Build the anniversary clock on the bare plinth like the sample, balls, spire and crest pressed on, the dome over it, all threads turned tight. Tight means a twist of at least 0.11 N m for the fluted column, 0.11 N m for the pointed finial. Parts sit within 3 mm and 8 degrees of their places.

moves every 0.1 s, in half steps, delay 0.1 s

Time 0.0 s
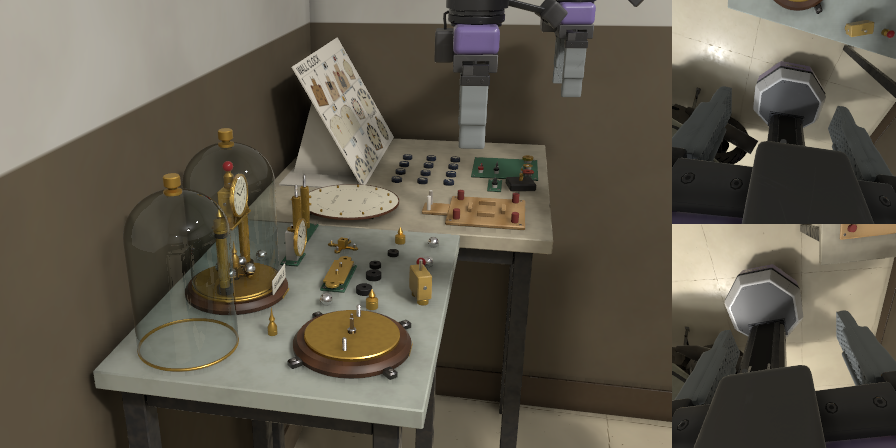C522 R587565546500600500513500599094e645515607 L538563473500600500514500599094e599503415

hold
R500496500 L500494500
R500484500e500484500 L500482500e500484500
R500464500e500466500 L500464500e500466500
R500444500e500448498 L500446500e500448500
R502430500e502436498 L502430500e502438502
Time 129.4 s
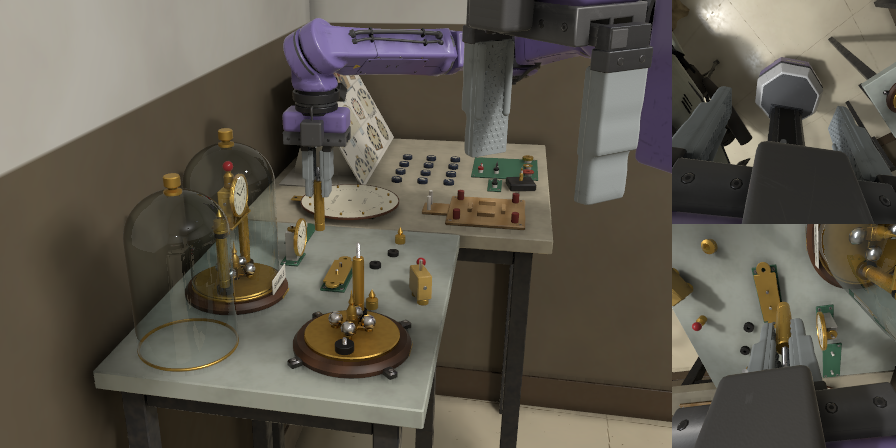C522 R490601526500600500400499507014e566551560 L530538361500600500455500589094e612478347

R522492362500352500500e435410490
R522492362500354500500e423376480
R524492362498354500500e416354463
R524492364498354498500e408350439
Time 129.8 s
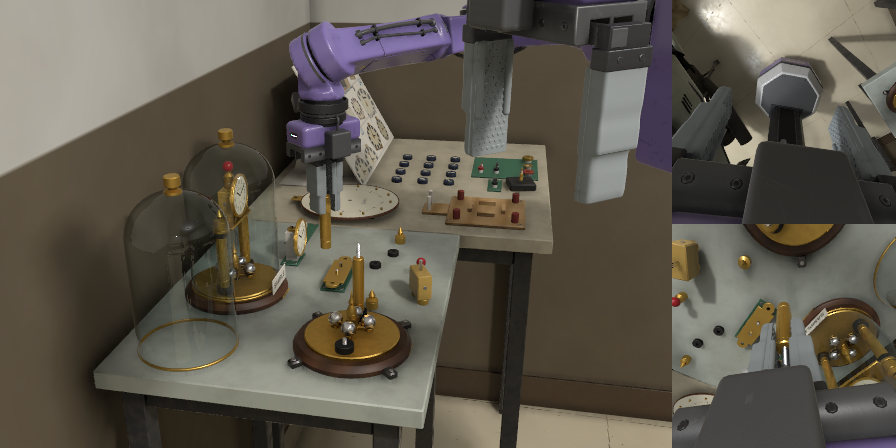C522 R493600505500600500424500435014e557540559 L530538361500600500455500589094e612478347

R524494364498354498500e411366423
R522496366498354498500e417394413
R521506373498352500500e425430412
R519520385498352500500
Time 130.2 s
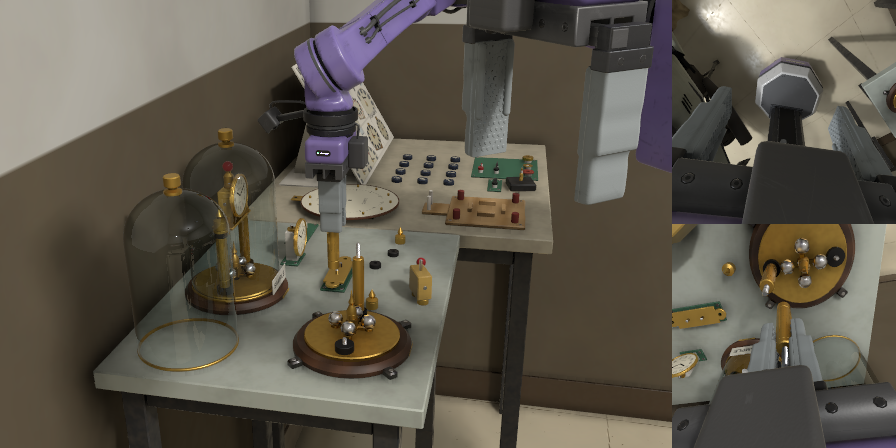C522 R496598485500600501489501401014e544518549 L530538361500600500455500589094e612478347

R517542407498352500500
R512564429498356498500
R507574453498378498500
R504574474498408500500
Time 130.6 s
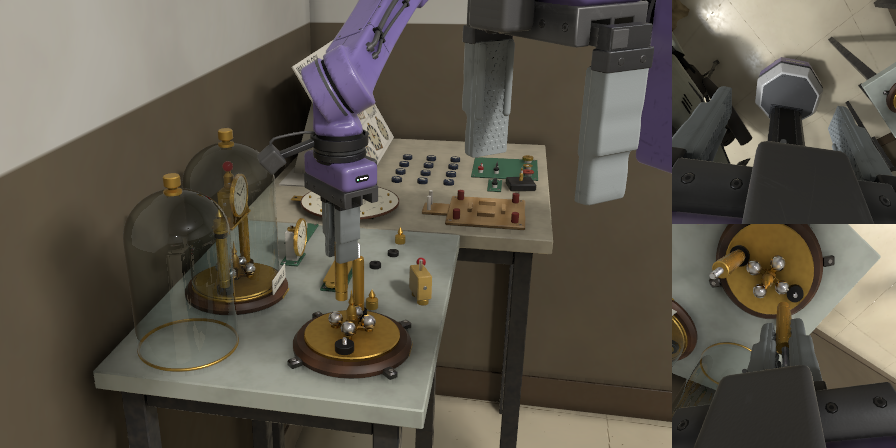C522 R498602471500600501554501416014e534513537 L530538360500600500455500589094e612478347

R501554488498442500500
hold
R500512500
hold
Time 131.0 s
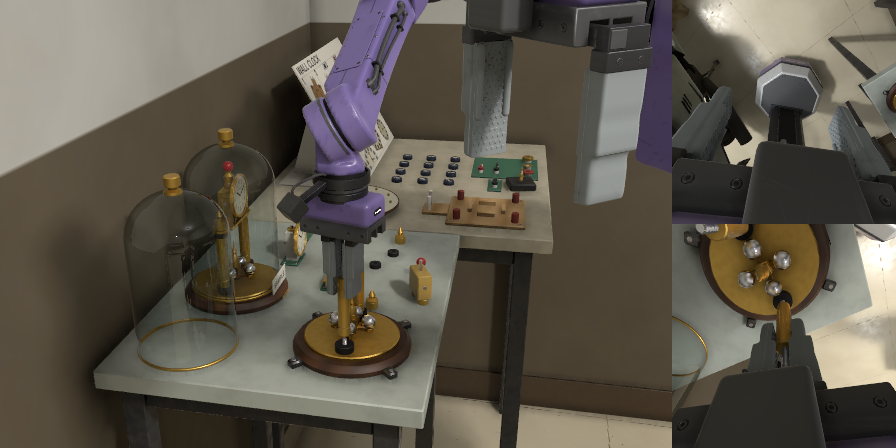C522 R499613466501600500588499453014e530516532 L530538360500600500455500589094e612478347

hold
hold
Re502508508
Re503524512
Re505540520
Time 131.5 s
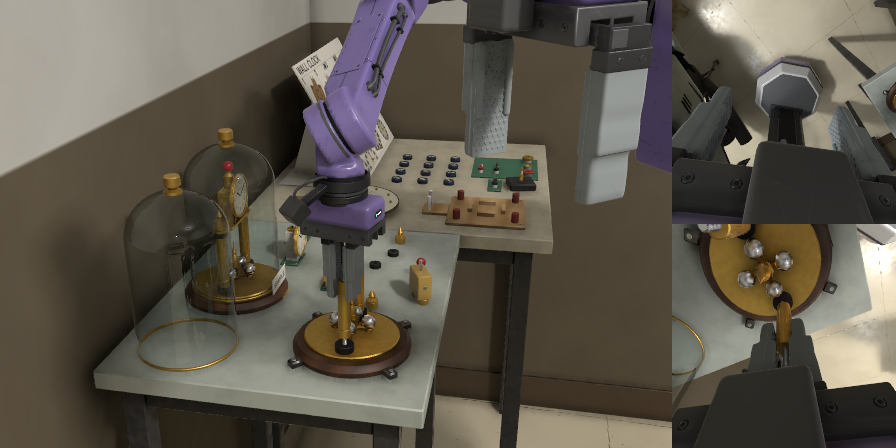C522 R499613466501600500589499454014e530517532 L530538360500600500455500589094e612478347

Re507552524
Re510558525
Re509562523
Re511558521 Le500498500
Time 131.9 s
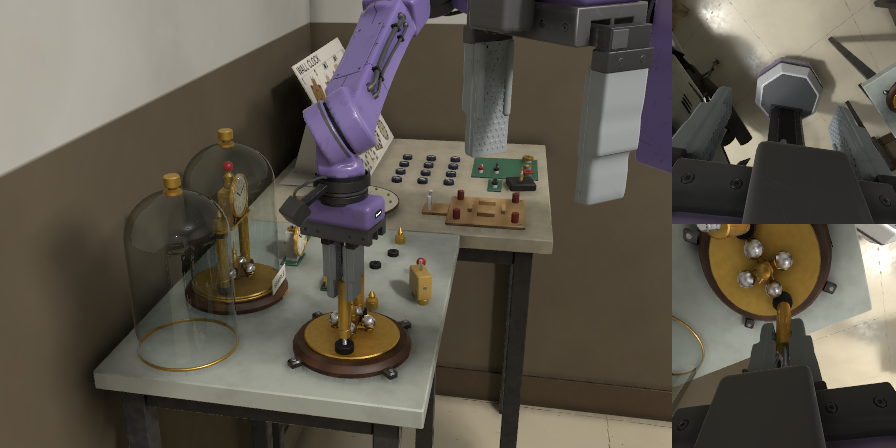C522 R499613466501600500589499454014e531523535 L530538360500600500455500589094e612478347

Re511554519 Le500498498
Re513552515
Re513546515
Re511544509
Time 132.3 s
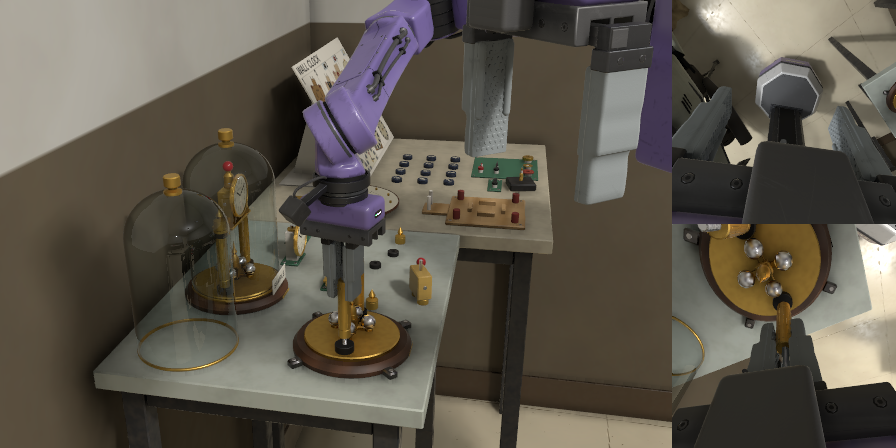C522 R499613466501600500589499454014e532532538 L530538360500600500455500589094e612478347

Re510544507
hold
hold
hold
